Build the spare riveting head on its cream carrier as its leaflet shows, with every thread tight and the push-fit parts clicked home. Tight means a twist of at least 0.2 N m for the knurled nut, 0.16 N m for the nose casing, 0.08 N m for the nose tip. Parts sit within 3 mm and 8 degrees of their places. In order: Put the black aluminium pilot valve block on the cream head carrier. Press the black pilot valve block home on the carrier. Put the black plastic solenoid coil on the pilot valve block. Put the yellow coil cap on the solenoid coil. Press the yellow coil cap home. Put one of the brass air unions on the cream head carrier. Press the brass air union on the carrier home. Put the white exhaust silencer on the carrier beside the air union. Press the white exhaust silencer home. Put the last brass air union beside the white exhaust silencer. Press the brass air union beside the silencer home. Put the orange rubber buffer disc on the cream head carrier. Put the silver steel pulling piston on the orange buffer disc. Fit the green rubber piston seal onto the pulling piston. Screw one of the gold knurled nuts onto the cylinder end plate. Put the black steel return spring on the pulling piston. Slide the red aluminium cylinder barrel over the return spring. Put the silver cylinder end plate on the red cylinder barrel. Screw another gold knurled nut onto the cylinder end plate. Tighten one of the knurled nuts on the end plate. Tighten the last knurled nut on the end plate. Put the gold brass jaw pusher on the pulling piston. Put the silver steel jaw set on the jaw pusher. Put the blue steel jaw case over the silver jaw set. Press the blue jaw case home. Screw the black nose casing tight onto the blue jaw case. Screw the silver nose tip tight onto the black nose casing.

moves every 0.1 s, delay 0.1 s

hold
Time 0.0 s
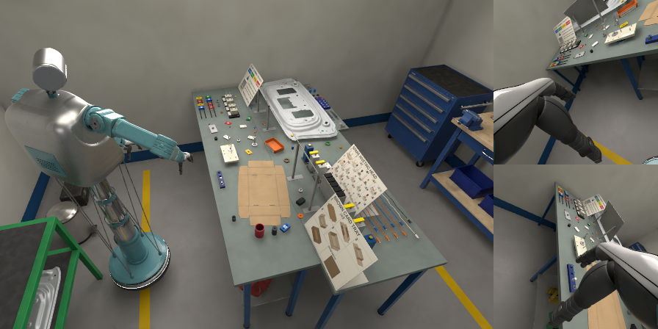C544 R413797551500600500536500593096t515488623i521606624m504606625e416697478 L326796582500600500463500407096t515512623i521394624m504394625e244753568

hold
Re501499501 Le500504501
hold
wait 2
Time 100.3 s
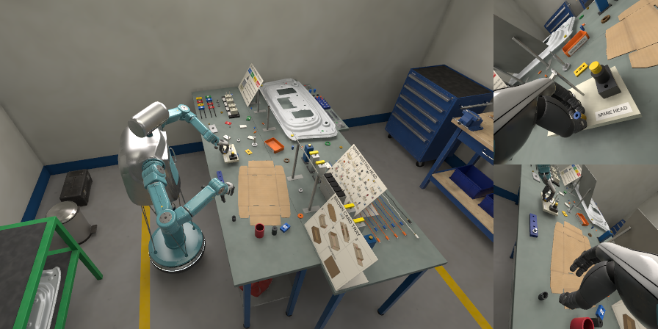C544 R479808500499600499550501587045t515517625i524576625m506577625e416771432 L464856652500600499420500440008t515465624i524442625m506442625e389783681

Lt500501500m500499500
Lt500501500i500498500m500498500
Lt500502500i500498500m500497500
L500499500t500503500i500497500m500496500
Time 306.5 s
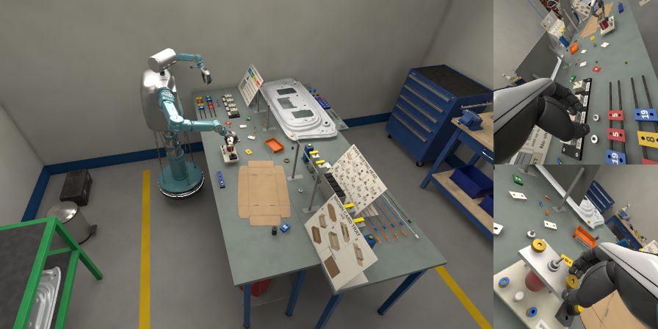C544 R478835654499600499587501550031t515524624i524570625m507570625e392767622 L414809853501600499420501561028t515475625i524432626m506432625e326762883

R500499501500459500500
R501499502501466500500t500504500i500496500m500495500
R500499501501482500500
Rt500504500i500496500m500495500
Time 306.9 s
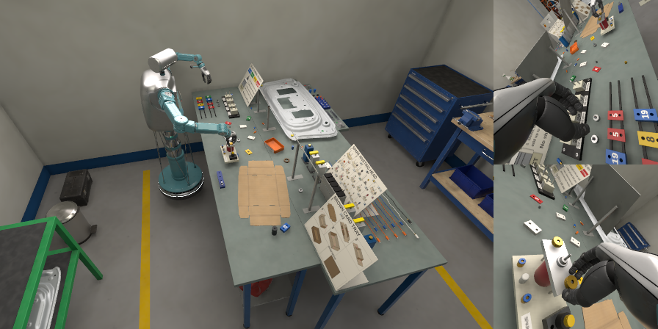C544 R478835655499600500557500582025t515526624i523567625m507566625e398770625 L415809853501600499420501561028t515475625i524432626m506432625e326763883

R499500500t500504500i500495500m500495500
hold
Rt500499500i500498500m500499500
Rt501510498i500497499m499495498
Rt502521493i499492497m499490495
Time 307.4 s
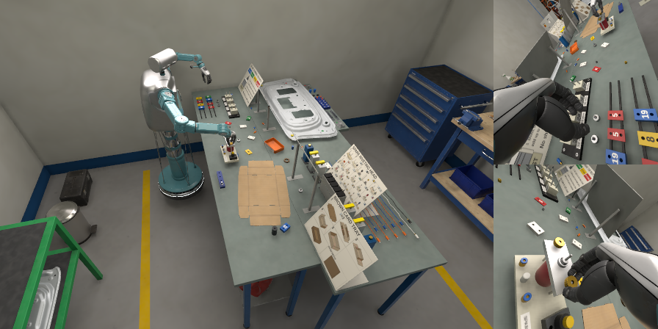C544 R478835655499600500557501582017t515531624i524561625m506563625e398770625 L414809853501600499420501561028t515475625i524432626m506432625e326762883

Rt503529489i498488495m499486493
hold
R501500500500504500500i498488496m499485494
R501500500500512500500t502524491i499490497m499486495
R501500500500518500500t502520493i499492498m500489496
R501500500500520500500t503523492i498491497m500487495
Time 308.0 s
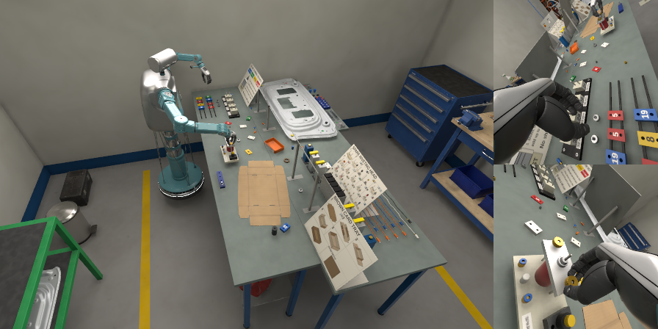C544 R478835654499600500565501576016t514531624i524561625m506562625e396769624 L414809853501600499420501561028t515475625i524432626m506432625e326762883

R500500500500520499500m500488495
R501500500500520499500t505524491m499487494
R501500500500520500500t507523492
R501500499500521500500t509521492i498492497m500488494
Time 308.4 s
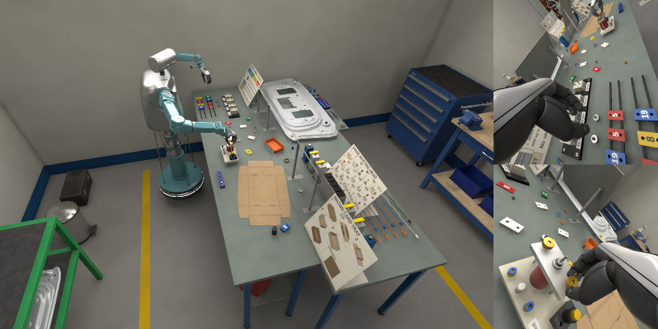C544 R478835655499600500584501554015t510531623i524560624m506562625e392767622 L414809853501600499420501561028t515475625i524432626m506432625e326762883

R502500499500521500500
R502500498500521500500t512520494i498494498m500488495
R501500498500521500500
R499500500500521500500t512523492i498491497
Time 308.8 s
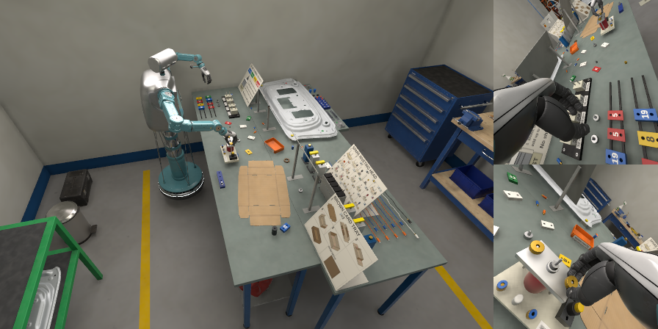C544 R478835654500600500596500528015t509531623i524561625m507561625e391767621 L414809853501600499420501561028t515475625i524432626m506432625e327762883

R499500501499521500500
R500500501500521500500t513521493
R499500502500521500500
R499500502500521501500t515519494i498491497m499492496
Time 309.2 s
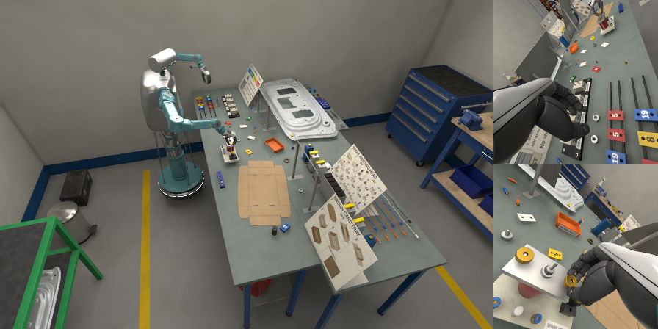C544 R478835654500600500600500499013t508532623i524562625m507560624e391767622 L414809853501600499420501561028t515475625i524432626m506432625e327762883

R500500504500520501500t515517495i497488496m499495498
R500500505500520500500t515515495i498489496m499497499
R500499506500516500500t514513496m500499500
Rt507511497i499493498m500499500
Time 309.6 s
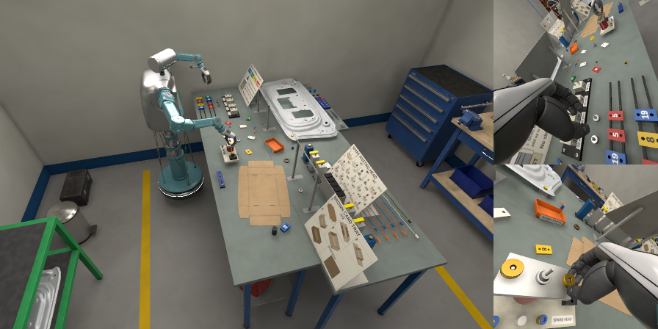C544 R478835653500600499595500470010t509534623i524563625m506555623e394769623 L414809853501600499420501561028t515475625i524432626m506432625e327762883

Rt507510497
hold
R501500506501500500500t508510498i499491498m500498500
Ri499492498
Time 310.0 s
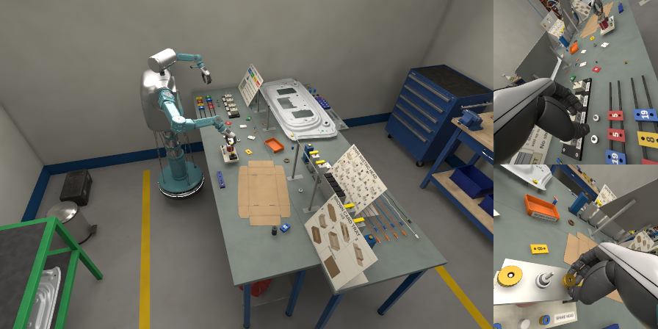C544 R478835653500600499594500466009t507535622i524563625m506555623e394769623 L414809853501600499420501561028t515475625i524432626m506432625e326762883

Rt509509498
Rt509508498
Rt508504500i498496499m500503501
Rt508496501i499503499m501510501
Rt508490502i500507500m501514502
Rt509490501i500507500m501513501
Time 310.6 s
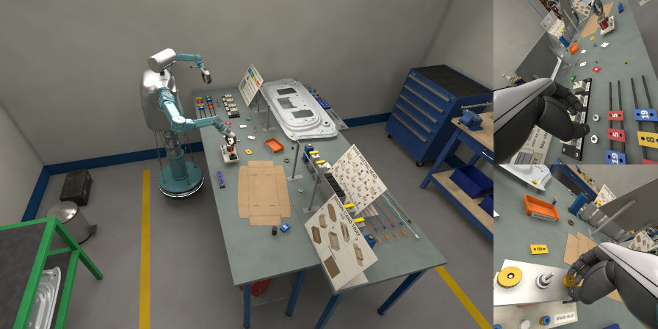C544 R478835654500600500594500466017t509531624i524564625m506561624e395769623 L414809853501600499420501561028t515475625i524432626m506432625e326762883

Rt505493500
R500500499500497501500t502497500m500502500
R499500499500481501500t499500500
R499500500500465501500
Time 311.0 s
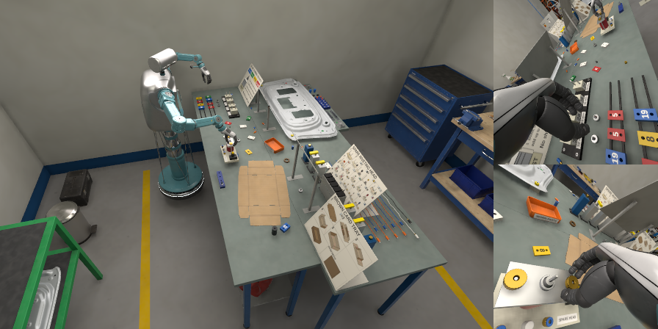C544 R478835655499600500596501471033t516523624i524570625m507571625e394768623 L414809853501600499420501561028t515475625i524432626m506432625e326762883

R499500500500459500500
R500500500501461500500
R501500499501463500500
R501500499501464500500
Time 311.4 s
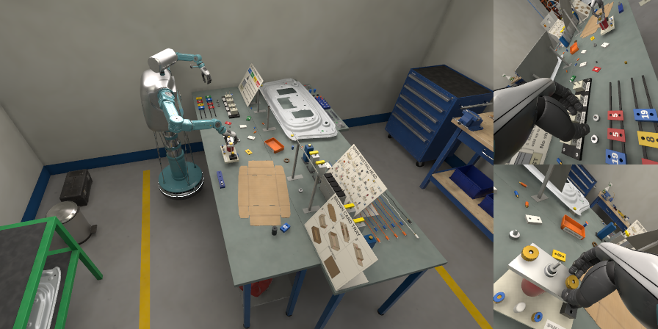C544 R478835655498600500596502526032t515524624i524570625m507570625e391767621 L414809853501600499420501561028t515475625i524432626m506432625e326762883

R500500499500464499500i500499500
R500500500500463499500e516504507
R500500501501470500500t500505500i500495500m500495500
R501499501501484500500
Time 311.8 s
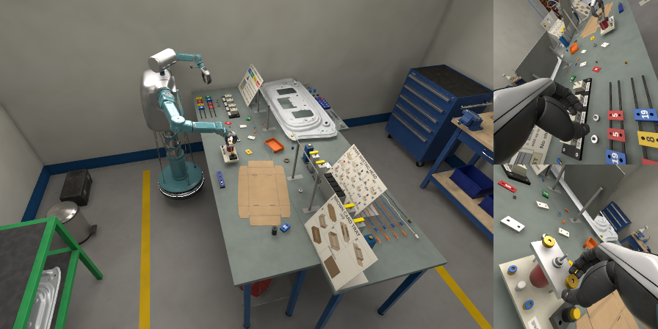C544 R478835654499600499571501570031t515524624i524569625m507570625e396769624 L414809853501600499420501561028t515475625i524432626m506432625e326762883

Ri500495500m500495500
Rt500504500i500495500m500495500
Rt500502500i500499500m500499500
Rt501511497i499496498m500496498
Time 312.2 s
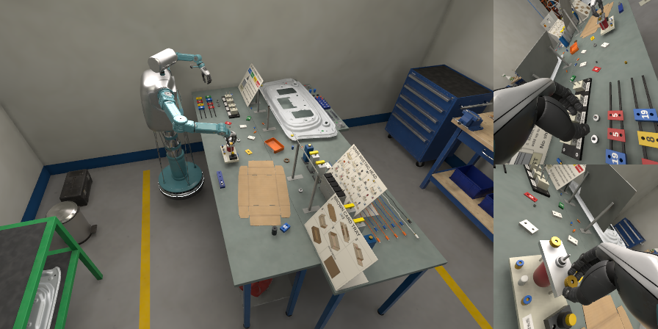C544 R478835655499600500565500576020t515528624i524563625m507564625e397769624 L414809853501600499420501561028t515475625i524432626m506432625e326762883

Rt502522492i498491496m499491495
Rt503528489i498488496m499488494
Rt503526490
Rt503526490i498487496m500487495
R500499501500504500500
R500499501500511500500
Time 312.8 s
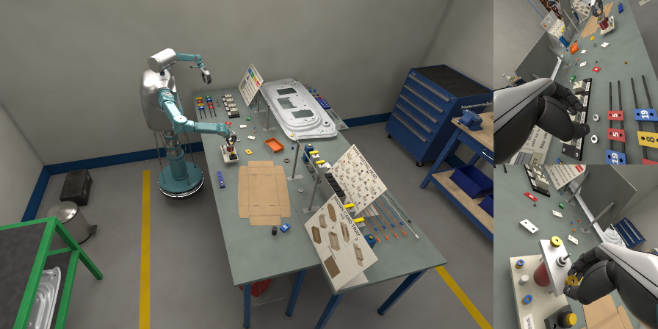C544 R478835654499600500567501575016t515531624i524561625m507562624e396769624 L414809853501600499420501561028t515475625i524432626m506432625e326762883

R500500500500517500500t503527489i498488496m499488495
R500500500499518500500
R501500500499518500500
R501500500500519500500
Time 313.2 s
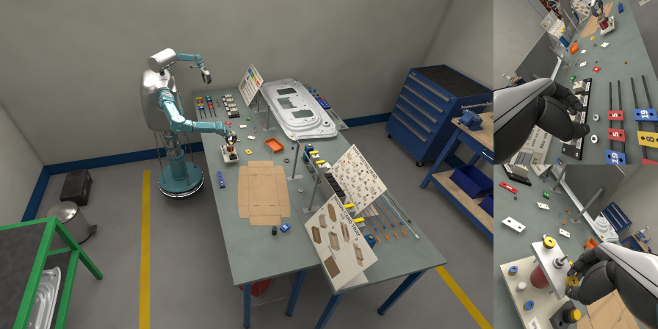C544 R478835655499600499583501556015t511531623i524561625m506563625e393767622 L414809853501600499420501561028t515475625i524432626m506432625e326762883

R501499500500519499500t508526490i498490496
R501500499500519499500
R501500499500519500500t511524491i498491497
R501500499500519500500t512523492i497492497m500489495
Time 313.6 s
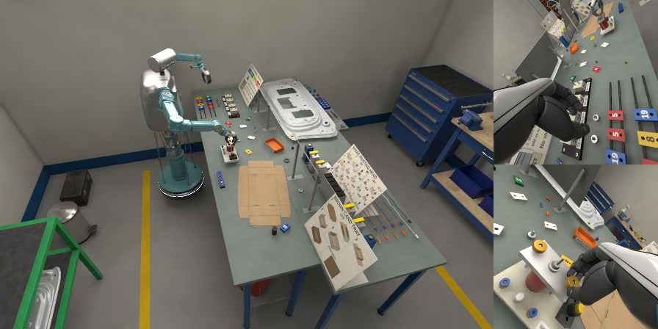C544 R478835655499600500595501532015t508532623i525560624m506563625e391766621 L414809853501600499420501561028t515475625i524432626m506432625e326762883

R501500499500519500500t513522492
R500499500500519500500t514521493m499490496
R500500501500519501500
R500500501500519500500t515521493
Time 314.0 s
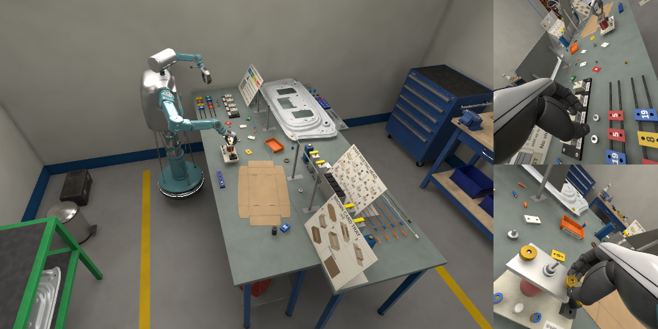C544 R478835654499600500600501506014t509532623i524562625m506560624e391767621 L414809853501600499420501561028t515475625i524432626m506432625e327762883

R500499502500519500500i498489496m500493497
R500499502500520500500
R500499502500520500500t516520493m500495497
R500499503500519500500
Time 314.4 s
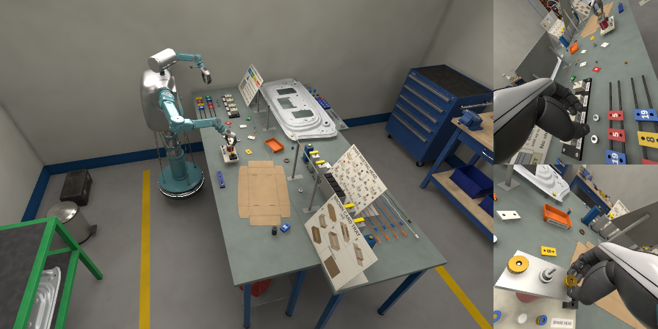C544 R478835654500600500598500479013t508533623i525562625m506559624e393768622 L414809853501600499420501561028t515475625i524432626m506432625e327762883

R500499503500515500500t517519493m500495498
R501499505t516519493i497487496m500498500
Rt516519493m500498500
Ri497486495
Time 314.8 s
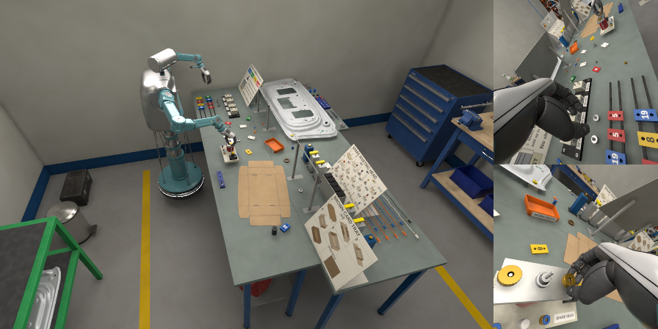C544 R478835653500600499594500467011t510534623i524563625m506557623e394768623 L414809853501600499420501561028t515475625i524432626m506432625e327762883

hold
Rt512513496i498490497m500499500
Rt504505499i499497499m500501500
Rt500499500i500501500
R501500506501500501500t501499500i500501500m500501500
Rt502499500i500502500m500502500
Rt503499500i500503500m500502500
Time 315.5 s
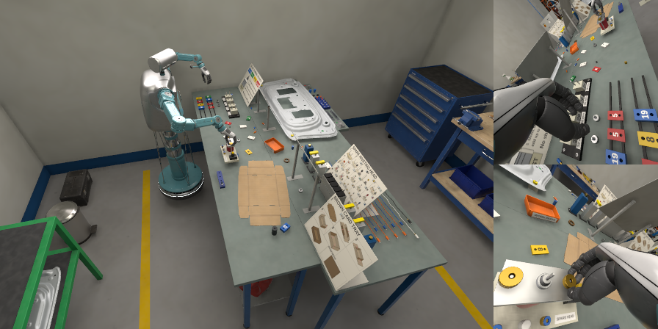C544 R478835654500600500594500466016t507531623i524564625m506559623e395769623 L414809853501600499420501561028t515475625i524432626m506432625e326762883

R500500503500497500500t504495500i500506500m500506500
R500500502500481500500t506494501i500504500m500508501
R499501501500464501500t507494501m501509501
R499501499500459501500t503497501m501507501
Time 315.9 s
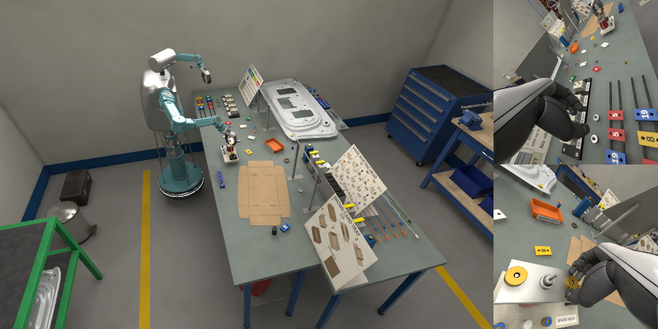C544 R478835655499600500599501484028t513525624i524569625m506567624e392767622 L414809853501600499420501561028t515475625i524432626m506432625e326762883

R500500499501461500500m500502501
R501499499501463500500m500499501
R501499499501464500500
R500500500500464500500m500499500
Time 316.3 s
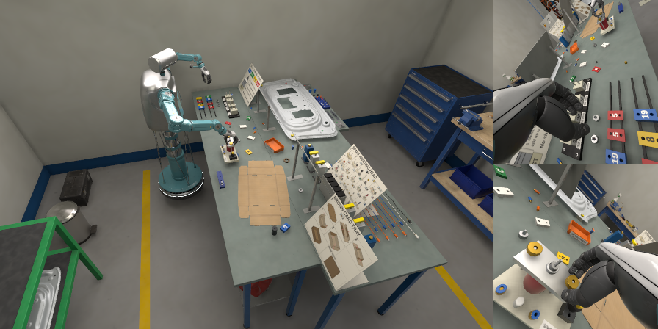C544 R478835655499600500592501539032t515523624i524569625m506571625e392767622 L414809853501600499420501561028t515475625i524432626m506432625e326762883

R500501500500463500500
R500500501501470500500t500506500i500496500m500495500
R500499501501484499500
Rt500505500i500496500m500495500
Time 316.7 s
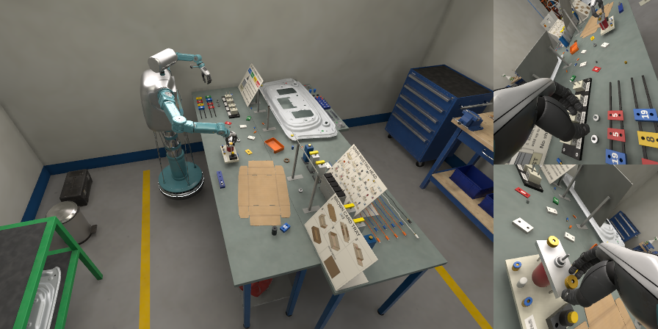C544 R478835655499600500566501575026t515526624i524567625m506567626e396770624 L414809853501600499420501561028t515475625i524432626m506432625e326762883

R500500500t501500500i500496500m500494500
Rt500499500i500496500m500496500
Rt501506499i499499500m500498499
Rt501519495i499495498m500494497
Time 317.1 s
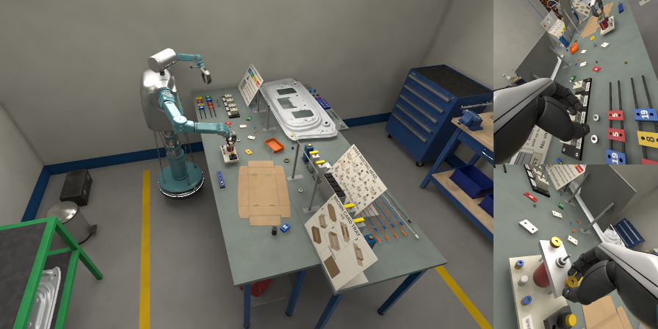C544 R478835655500600500565500576021t515527625i524562625m506563626e396770624 L414809853501600499420501561028t515475625i524432626m506432625e326762883

Rt503529489i498490496m499489494
Rt503529488i498489496m499487494
Rt502529489i498488496m499486494
R501499500500504500500t502528489
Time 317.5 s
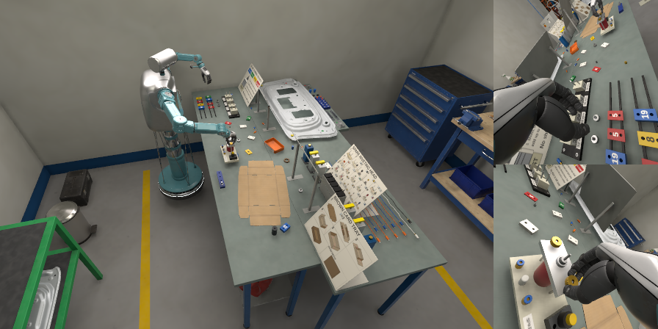C544 R478835654500600500565500576016t516531624i523561624m506563625e396770624 L414809853501600499420501561028t515475625i524432626m506432625e326762883

R501500500500511500500
R501500500500517500500t502527489
R501500500500519500500t503526490i498490497
R501500500500519500500t504525490i498491497m499487494
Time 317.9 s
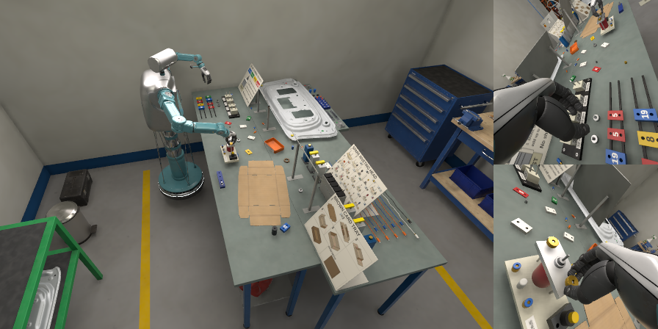C544 R478835655499600500577501564016t513531624i524560624m506563625e393768623 L414809853501600499420501561028t515475625i524432626m506432625e326762883

R501500499500519500500t505524491i499492497
R501500499500519500500t507523492i499493497m500488495
R501500499500519500500t508521493
R501500499499519500500i498494498m500489495
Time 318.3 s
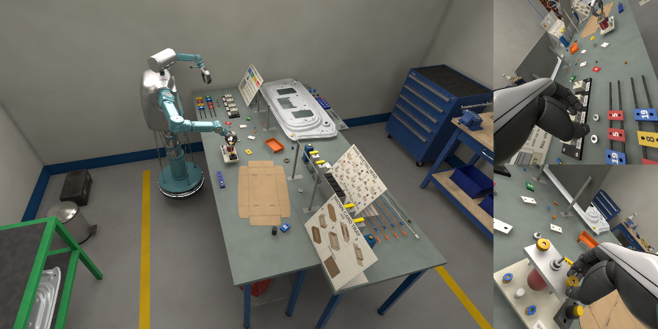C544 R478835655499600500591501541015t510532624i524560624m506563625e391767621 L414809853501600499420501561028t515475625i524432626m506432625e326762883

R501500499499519500500t510520493
R501500499500519500500
R501500498500519500500t512520493
R501500498500520500500t513520493
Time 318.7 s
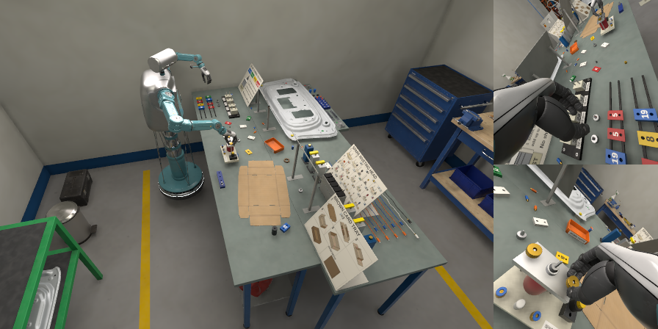C544 R478835655499600500599501516015t509532623i524561625m506563625e391767621 L414809853501600499420501561028t515475625i524432626m506432625e327762883

R500500501500519500500t512522493i497490497
R500499502500519500500t512523492i497489496m500489496
R500499503500519500500i497487496
R501499503500519500500t513522492m500492497e510501504
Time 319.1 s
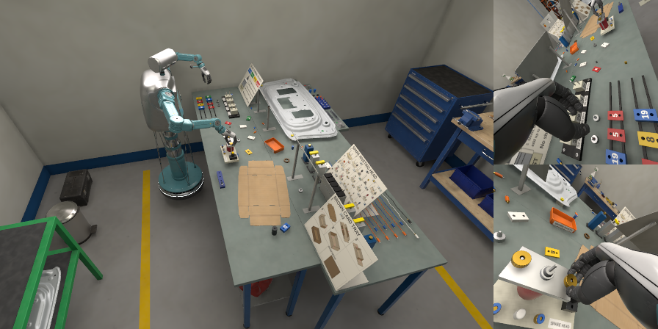C544 R478835654499600500599501489014t509533623i524563625m506560624e392768622 L414809853501600499420501561028t515475625i524432626m506432625e327762883

R500499502499519500500t515520493i497489496
R500499503500515500500t516518494m499494498
Rt515516495i498490497m499498499
R501499506500502500500t514514496i499490497m500499500
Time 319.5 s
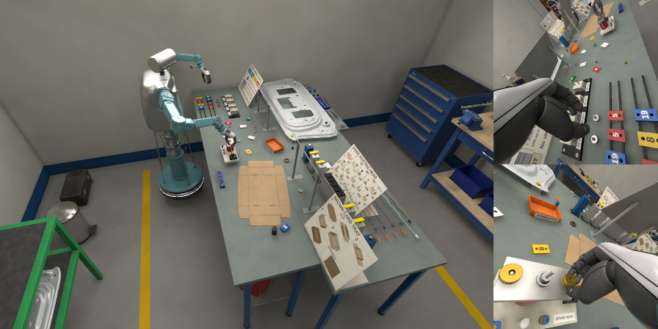C544 R478835653500600500594500467011t510534623i523563625m506557623e394768623 L414809853501600499420501561028t515475625i524432626m506432625e327762883

Rt513513496m500501500
hold
Rt509509498i498493498
Rt503503499i499498499
Rt500499500i500501500
